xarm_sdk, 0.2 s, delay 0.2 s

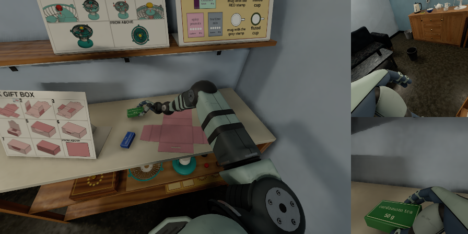R 702 -182 820, 33 77 -55, 93 -35 8, 47, tips 13 8 105, 20 67 105, 6 67 105, -9 36 47. L 445 342 1152, 46 21 -86, 65 -74 17, 78, tips 13 7 104, 20 -82 105, 5 -86 105, -9 -34 55. Base. Head -34 46. Camera 121 -45 1345, 58 -39 -72, -56 -83 0
right.set_servo_cartesian([702.3, -182.2, 819.8, 171.9, -56.5, 76.3])
right.set_gripper_position(491)
right.move_thumb(12.5, 7.7, 104.6)
right.move_index(20.2, 67.1, 105.4)
right.move_middle(5.6, 66.6, 104.9)
right.move_ring(-8.8, 35.7, 46.7)
left.set_servo_cartesian([445.3, 342.4, 1152.4, 169.0, -28.3, 46.4])
left.set_gripper_position(825)
left.move_thumb(12.8, 6.9, 104.1)
left.move_index(19.6, -82.3, 105.5)
left.move_middle(5.2, -85.5, 105.2)
left.move_ring(-8.6, -34.0, 55.3)
base.move(0.0, 0.0, 0.0)
head.move(-33.9, 45.8)

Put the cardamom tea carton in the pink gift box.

right.set_servo_cartesian([629.9, -228.1, 836.9, 172.4, -56.1, 71.2])
right.set_gripper_position(336)
right.move_thumb(13.7, 25.7, 102.6)
right.move_index(19.6, 56.9, 104.2)
right.move_middle(5.2, 57.4, 103.0)
left.set_servo_cartesian([494.2, 268.1, 1087.8, 175.7, -31.9, 28.7])
left.set_gripper_position(656)
left.move_thumb(12.9, -5.3, 105.5)
left.move_index(19.5, -76.5, 105.4)
left.move_middle(5.2, -77.0, 105.2)
left.move_ring(-8.6, -34.0, 55.1)
base.move(0.0, -0.2, 0.0)
